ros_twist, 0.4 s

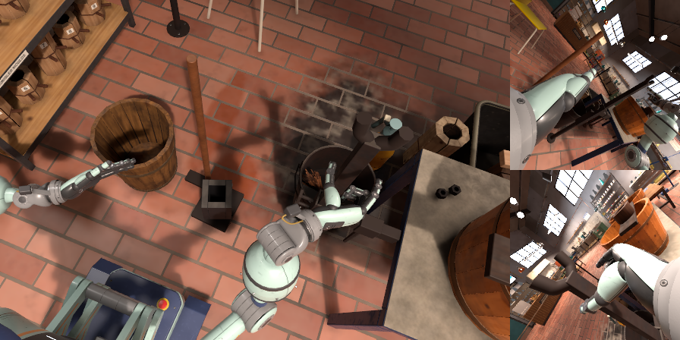R 645 -489 1041, 99 0 -11, 0 -100 0, 58, tips 15 -3 124, 15 96 126, 6 43 74, -10 40 66. L 468 46 800, -10 -100 0, -99 10 3, 28, tips 55 -104 75, 26 -140 101, 5 -154 102, -18 -145 97. Camera 291 -354 1719, 39 8 -92, 36 -93 7

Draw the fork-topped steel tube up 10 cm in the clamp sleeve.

right_twist: {linear: {x: 0.001, y: -0.009, z: -0.001}, angular: {x: 0.02, y: 0.00, z: 0.00}}
right_gripper: {position: 0.058}
right_thumb: {thumb_x: 0.000, thumb_y: 0.000, thumb_z: 0.000}
right_index: {index_x: 0.000, index_y: 0.000, index_z: 0.000}
right_middle: {middle_x: 0.000, middle_y: 0.000, middle_z: 0.000}
right_ring: {ring_x: 0.000, ring_y: 0.000, ring_z: 0.000}
left_twist: {linear: {x: 0.000, y: 0.000, z: 0.000}, angular: {x: 0.00, y: 0.00, z: 0.00}}
left_gripper: {position: 0.029}
left_thumb: {thumb_x: 0.000, thumb_y: 0.000, thumb_z: 0.000}
left_index: {index_x: 0.000, index_y: 0.000, index_z: 0.000}
left_middle: {middle_x: 0.000, middle_y: 0.000, middle_z: 0.000}
left_ring: {ring_x: 0.000, ring_y: 0.000, ring_z: 0.000}
